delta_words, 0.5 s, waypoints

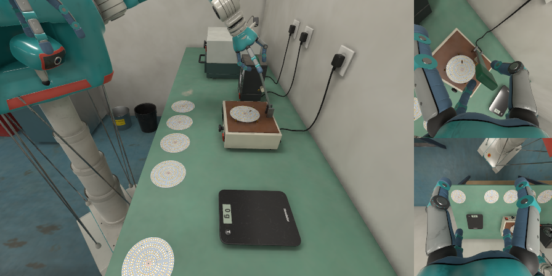R -308 93 386, 0 100 0, 72 0 69, 126, tips 0 -73 123, 72 0 123, 0 72 123, -72 0 123. L 182 245 711, 58 82 -1, 82 -58 0, 41, tips 0 27 124, 96 0 108, 0 -27 123, -96 0 109. Camera 559, 1 65 76, 100 -1 0

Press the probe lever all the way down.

R right 0 L left 3 down 4 tipaway 0 close 1t500500500i500500500m500500500r500500500
